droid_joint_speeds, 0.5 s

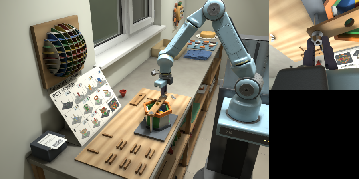R joints 98 27 18 122 -25 39 -156, 105 -415 172, 0 0 -100, 97 -23 0, 15. Torso joints 536. Base. Camera 1232 -65 784, -80 -38 -45, -42 91 -2

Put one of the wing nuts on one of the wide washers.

[-0.02, 0.04, -0.02, -0.01, -0.02, -0.02, 0.03, 1.00, 0.000, 0.000, 0.000, 0.000]
